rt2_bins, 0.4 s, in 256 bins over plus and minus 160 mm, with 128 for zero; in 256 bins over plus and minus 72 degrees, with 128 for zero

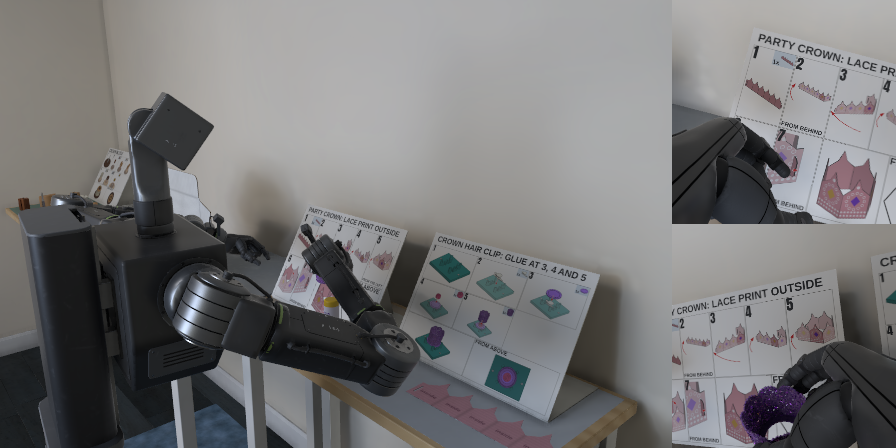R 480 147 200, 0 82 -57, 100 1 0, 45, tips 13 10 105, 18 69 105, 3 68 105, -11 65 102, -23 64 92. L 424 392 169, 44 -67 -59, -84 -55 0, 21, tips 12 -16 105, 13 -62 106, 5 -36 62, -8 -34 55, -18 -33 50. Base. Camera -196 -997 662, 51 82 -26, 85 -53 -2

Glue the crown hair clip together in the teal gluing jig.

0 109 182 82 128 128 127 116 128 128 128 128 128 128 128 128 128 128 128 128 128 128 128 128 128 128 128 128 128 190 128 128 128 128 128 128 128 128 128 128 128 128 128 128 128 128 128 128
